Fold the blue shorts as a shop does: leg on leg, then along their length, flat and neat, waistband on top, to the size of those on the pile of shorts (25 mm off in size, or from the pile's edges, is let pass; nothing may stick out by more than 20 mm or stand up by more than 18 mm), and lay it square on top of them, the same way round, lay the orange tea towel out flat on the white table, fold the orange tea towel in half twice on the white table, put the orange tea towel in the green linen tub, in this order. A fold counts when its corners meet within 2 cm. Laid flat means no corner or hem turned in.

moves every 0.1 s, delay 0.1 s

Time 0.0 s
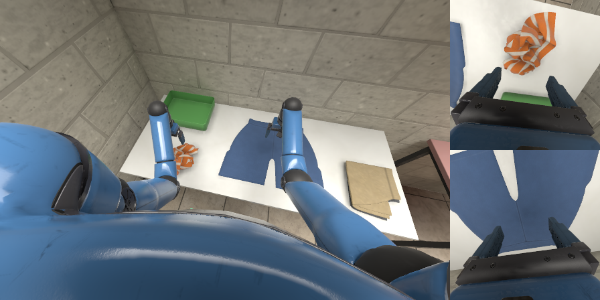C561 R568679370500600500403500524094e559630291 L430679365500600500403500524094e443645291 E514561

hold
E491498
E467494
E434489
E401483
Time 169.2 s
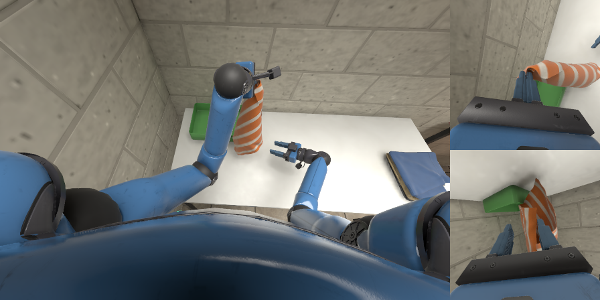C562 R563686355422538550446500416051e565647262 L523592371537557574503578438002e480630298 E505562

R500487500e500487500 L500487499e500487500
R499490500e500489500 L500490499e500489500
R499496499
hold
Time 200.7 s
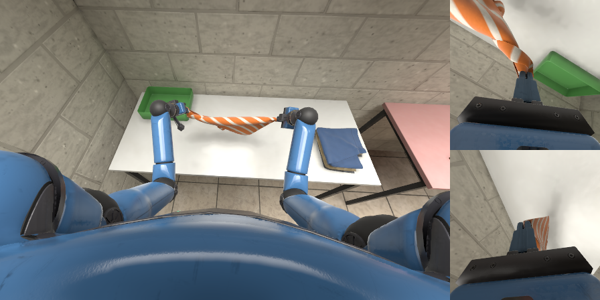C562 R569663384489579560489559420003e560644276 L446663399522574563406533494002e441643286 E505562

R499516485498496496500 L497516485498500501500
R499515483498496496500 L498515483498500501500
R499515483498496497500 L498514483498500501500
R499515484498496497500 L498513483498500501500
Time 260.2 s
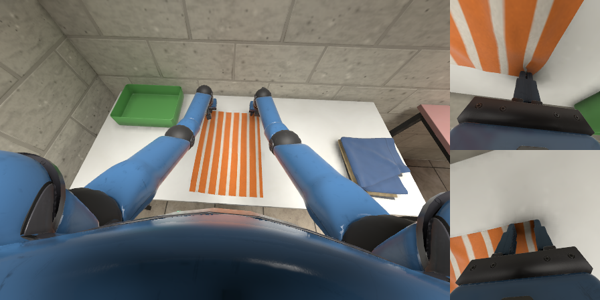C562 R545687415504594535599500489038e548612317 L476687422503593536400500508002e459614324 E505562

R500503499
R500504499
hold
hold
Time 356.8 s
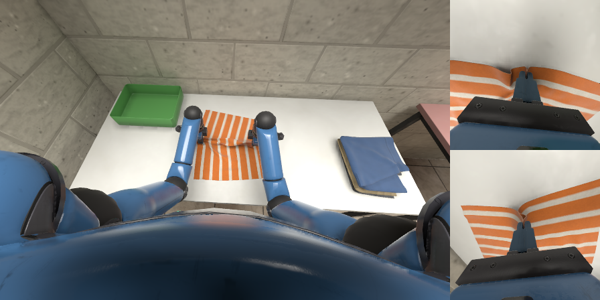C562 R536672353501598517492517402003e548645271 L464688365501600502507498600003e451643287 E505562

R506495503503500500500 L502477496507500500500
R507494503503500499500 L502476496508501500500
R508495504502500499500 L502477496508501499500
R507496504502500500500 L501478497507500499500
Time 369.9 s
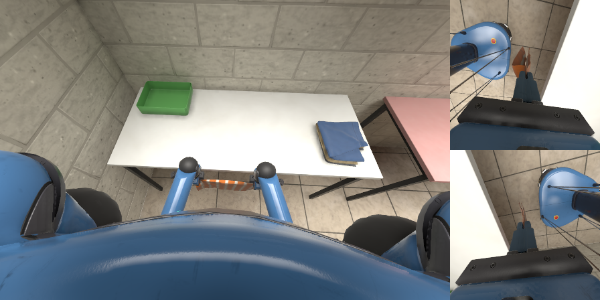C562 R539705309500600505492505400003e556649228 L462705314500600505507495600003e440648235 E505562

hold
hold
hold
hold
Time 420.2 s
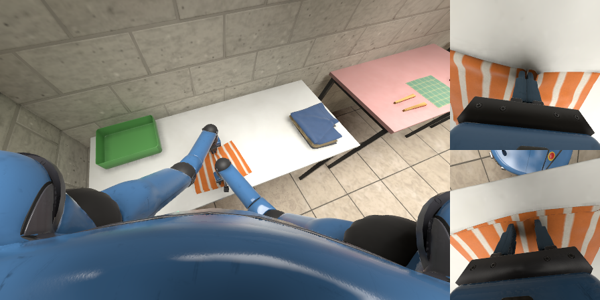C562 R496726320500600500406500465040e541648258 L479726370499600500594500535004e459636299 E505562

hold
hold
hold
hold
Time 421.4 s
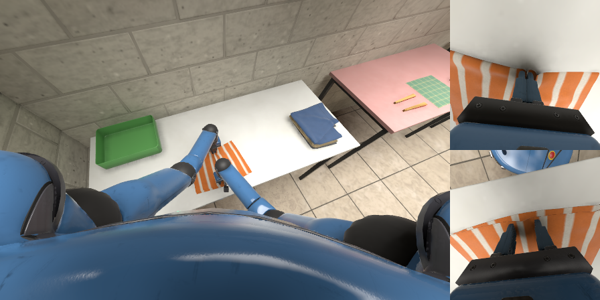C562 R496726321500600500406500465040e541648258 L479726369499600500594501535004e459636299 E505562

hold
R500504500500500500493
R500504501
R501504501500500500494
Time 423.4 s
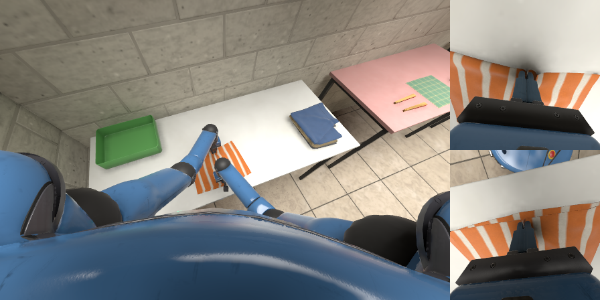C562 R495726321500600500406500465003e541648259 L479726369499600500594501535004e459636299 E505562

R500503500
R500502500
hold
R500502500500500500511
R501501500
hold
R500502499
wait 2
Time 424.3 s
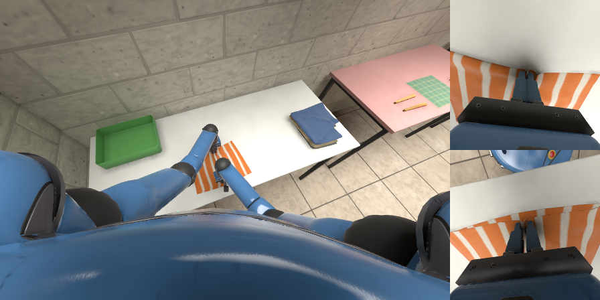C562 R496726321500600501406500465013e541648258 L479726369500600500594501535004e459636299 E505562

R501503500500500500511
R501503499
R501502498500500500510
hold
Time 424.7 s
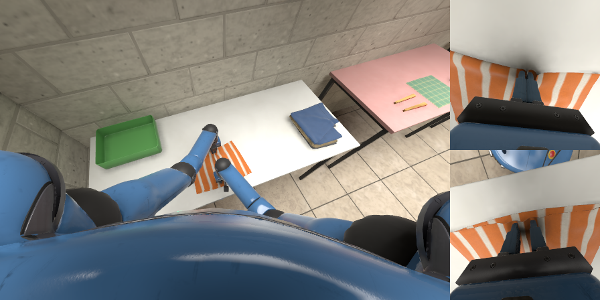C562 R496726321500600501406500465024e541648258 L479726369499600500594501535004e459636299 E505562

hold
hold
R500502499499500500510
R501502498
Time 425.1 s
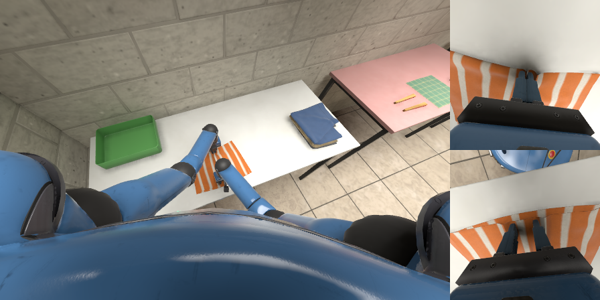C562 R496726321500600501406500465039e542648258 L479726369499600500594501535004e459636299 E505562

hold
hold
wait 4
R501497499
R501493499
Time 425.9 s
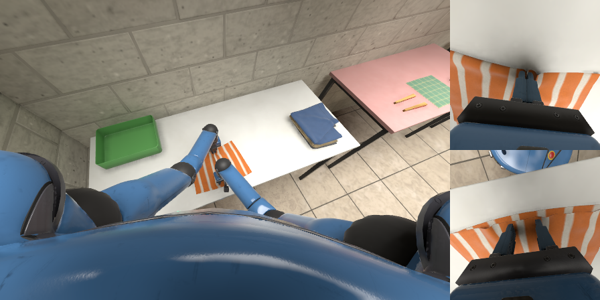C562 R496726321500600500406500465043e542648258 L479726369500600500594501535004e459636299 E505562

R500490500
R500490500500500500504
R500494500
R500498500500501500512
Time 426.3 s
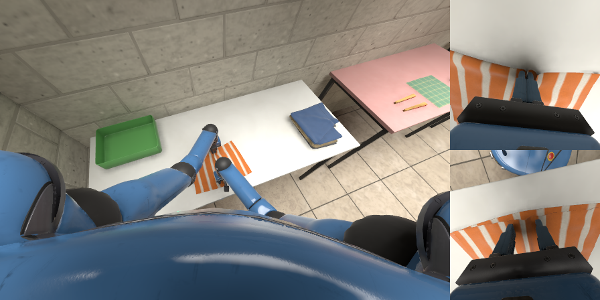C562 R496722320500600500406500465043e542648257 L479726369499600500594501535004e459636299 E505562

R501500500
R502501499500500499500
R502501499
hold
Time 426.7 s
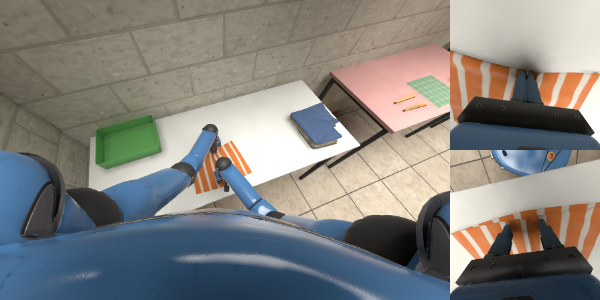C562 R496722320500600500406500465055e543648256 L479726369499600500594501535004e459636299 E505562

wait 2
R500501501
R500504501
R500505501
R500505501
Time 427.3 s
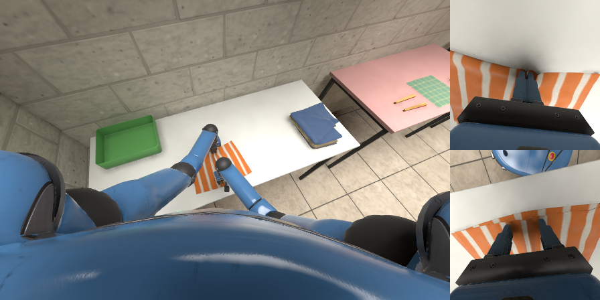C562 R497723320501600500406501465055e543648257 L479726369499600500594501535004e459636299 E505562

R499506501
R499506501500500501500
R500505501
R500505502
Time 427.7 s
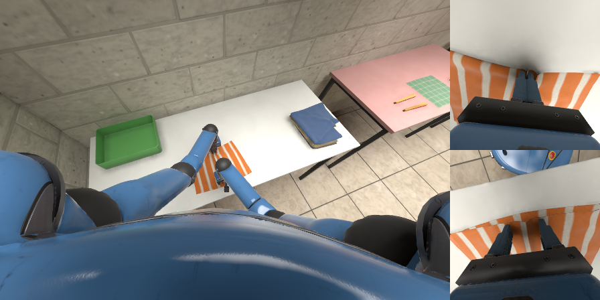C562 R496725320500600500406500465055e542648257 L479726369499600500594501535004e459636299 E505562

R500505502
R500500499 L500500500
hold
hold
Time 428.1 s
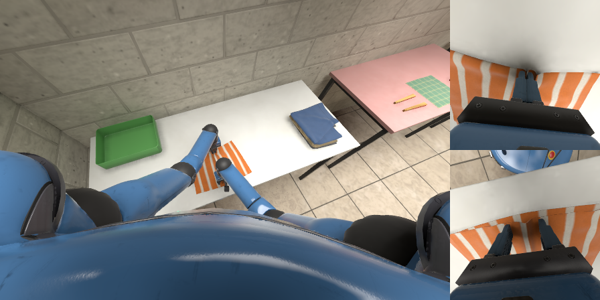C562 R496726321500600500406500465055e542648258 L479726369499600500594500535004e459636299 E505562

hold
hold
hold
hold
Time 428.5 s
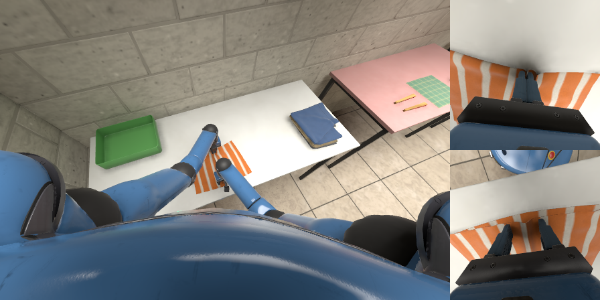C562 R496726321500600500406500465055e542648258 L479726369499600500594501535004e459636299 E505562

R500501500
R500502500
R500503500
R500504500
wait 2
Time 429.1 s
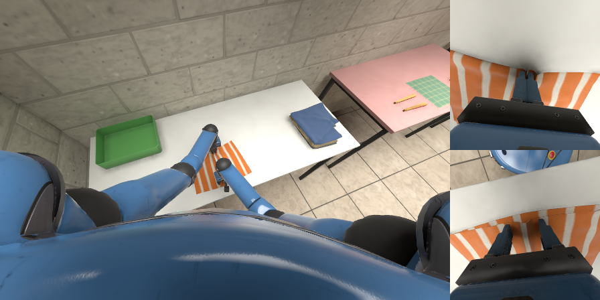C562 R496726321500600500406500465055e542648258 L479726369499600500594501535004e459636299 E505562

R500504500500500500492
hold
hold
hold
R501503500
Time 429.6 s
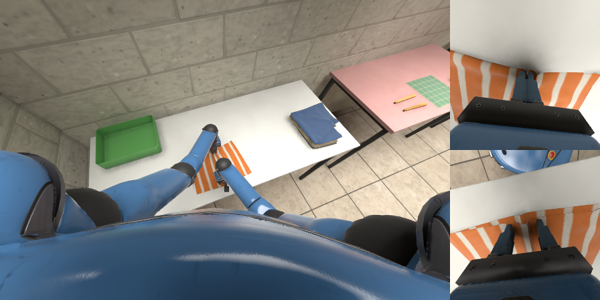C562 R496726321500600500406500465048e542648258 L479726369499600500594501535004e459636299 E505562

hold
R501504500500500500493
hold
R500504500
hold
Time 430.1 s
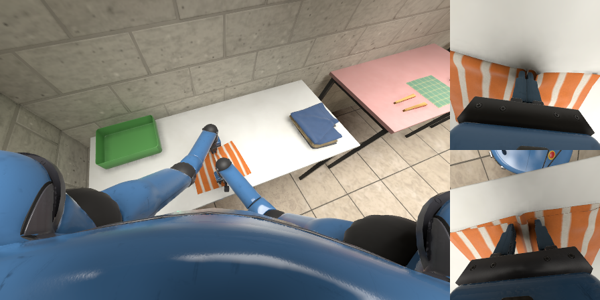C562 R496726321500600500406500465041e542648258 L479726369499600500594501535004e459636299 E505562

R501504500500500500493
hold
R500504500
hold
R501503500500500500492
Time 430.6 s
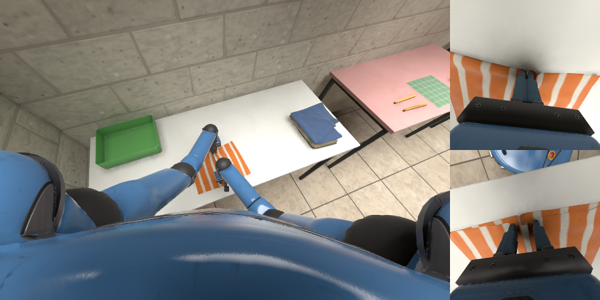C562 R496726321500600500406500465034e542648258 L479726369499600500594501535004e459636299 E505562

hold
R500504500
hold
R500504500500500500491
hold
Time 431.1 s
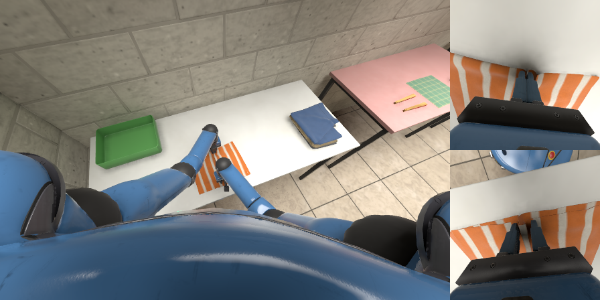C562 R496726321500600500406500465026e542648259 L479726369499600500594501535004e459636299 E505562

hold
hold
R501503500500500500491
R501503501500500500491
R501504501500500500494
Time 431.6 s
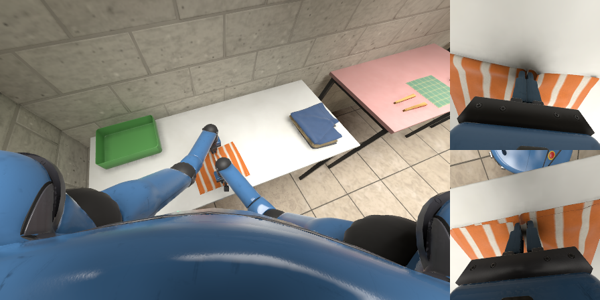C562 R496726321500600500406500465012e541648259 L479726369499600500594501535004e459636299 E505562

R501504500501500500494
R501504500501500500494
hold
hold
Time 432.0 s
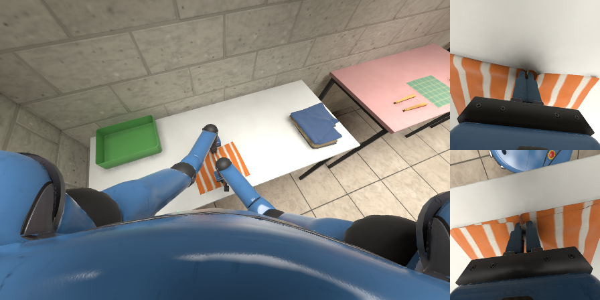C562 R496726321500600500406500465011e542648258 L479726369499600500594501535004e459636299 E505562

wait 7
R501503500
hold
hold
R501502500500500500510
hold
R501503499
hold
hold
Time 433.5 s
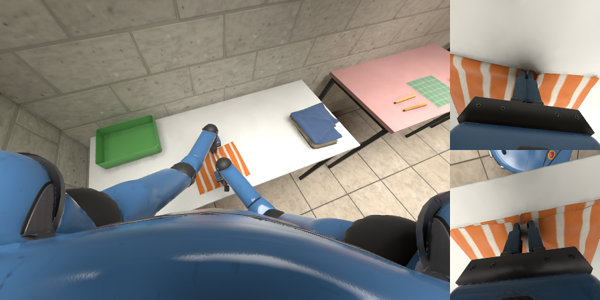C562 R496726321499600500406499465021e542648258 L479726369499600500594501535004e459636299 E505562

R500503499
R500503499500500500510
R501503499
R501503498500500500509
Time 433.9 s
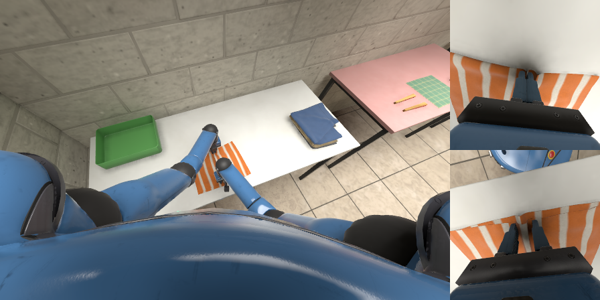C562 R496726321499600500406500465031e542648258 L479726369499600500594501535004e459636299 E505562

hold
hold
hold
R502502499499500499508
R504502499
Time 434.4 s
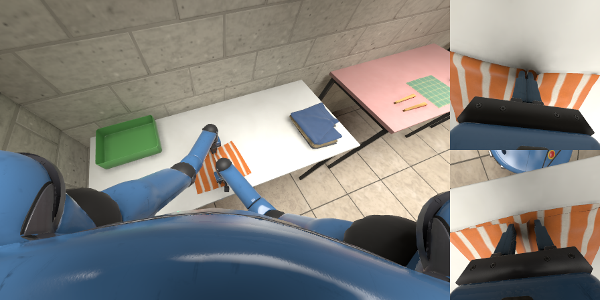C562 R496726321500600500406500465046e542648258 L479726369499600500594501535004e459636299 E505562

R505503500500500500509
R506503500
R506502499500500500508
R507502499
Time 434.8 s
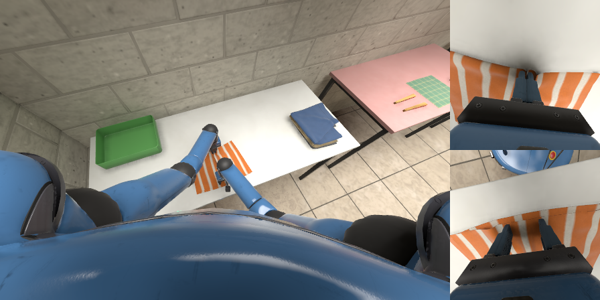C562 R498726321500600500406500465062e543648258 L479726369499600500594500535004e459636299 E505562

R506503500500500500508
R506503500
R505502500
hold
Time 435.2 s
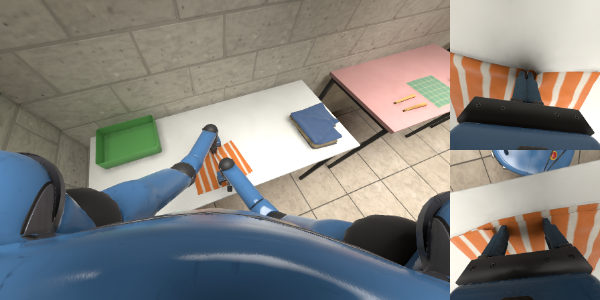C562 R500726321500600500406500465071e544649257 L479726369500600500594500535004e459636299 E505562

hold
hold
R501498500
R501493499
R500490500
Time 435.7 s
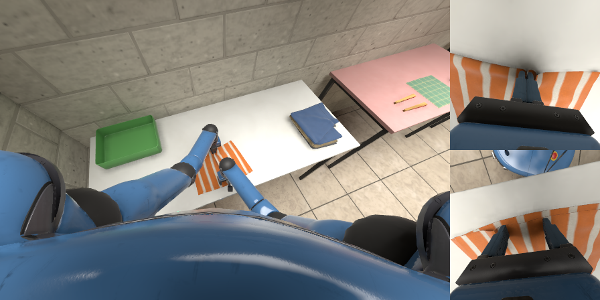C562 R501725321500600500406500465072e544649256 L479726369499600500594501535004e459636299 E505562

R500490500500500500492
R499493500
R497498499500500500483
R495501499
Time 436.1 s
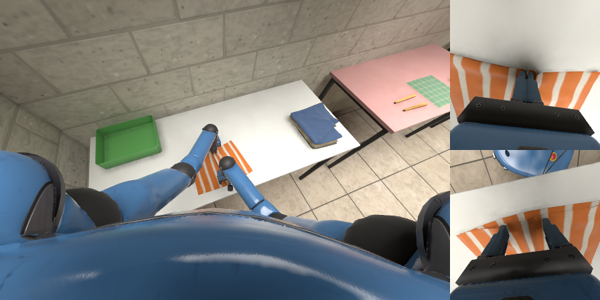C562 R500722321500600500406500465069e544649255 L479726369499600500594501535004e459636299 E505562

R494502499500500499500
hold
hold
hold
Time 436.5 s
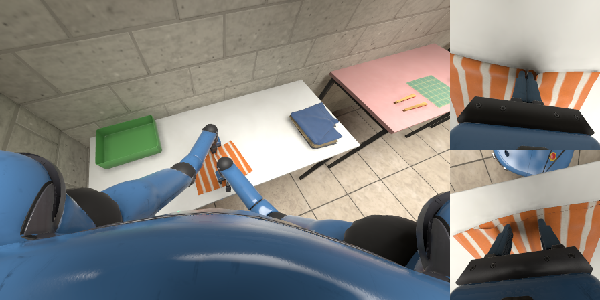C562 R499722320501600500406501465055e543649256 L479726369499600500594501535004e459636299 E505562

hold
hold
R500499500
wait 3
R501504503500498501493
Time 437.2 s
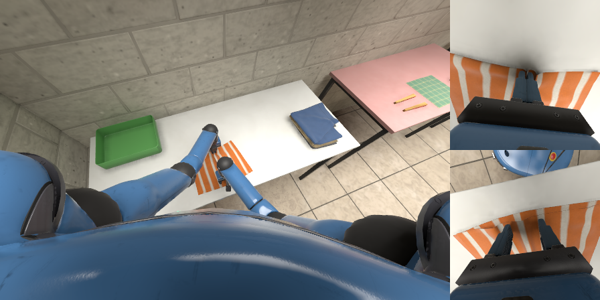C562 R499722320501600500406501465055e543649256 L479726369499600500594501535004e459636299 E505562

R501507506500497501500
R500505505
hold
R500500500500500501500
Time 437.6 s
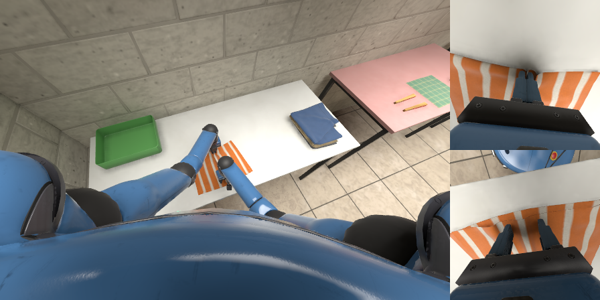C562 R499724322500600500407500463047e543648257 L479726369499600500594501535004e459636298 E505562

L500500500
hold
hold
R500501500
R500503500
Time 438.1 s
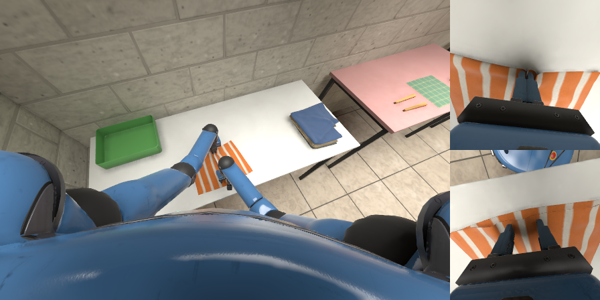C562 R499724322499600500407499463048e543648257 L479726369499600500594501535004e459636299 E505562

R500505500500500499500
R500506500
R499505500
R500500500
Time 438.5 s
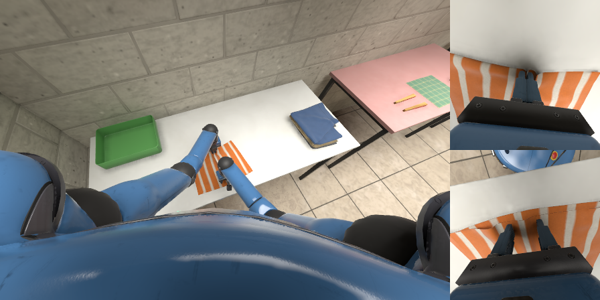C562 R499726322500600500407500463048e542648258 L479726369499600500594501535004e459636299 E505562

hold
hold
hold
hold
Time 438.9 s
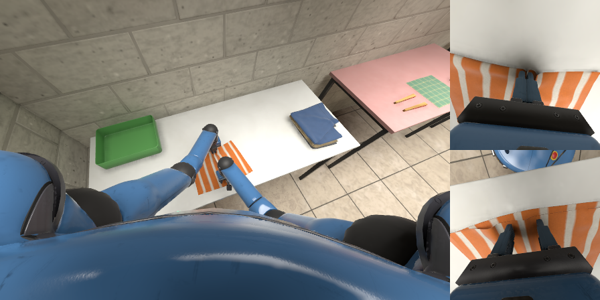C562 R499726322500600500407500463048e542648258 L479726369499600500594501535004e459636299 E505562

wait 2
R500501500
R499503500
R500504500
R500505500
hold
R500504500500500500494
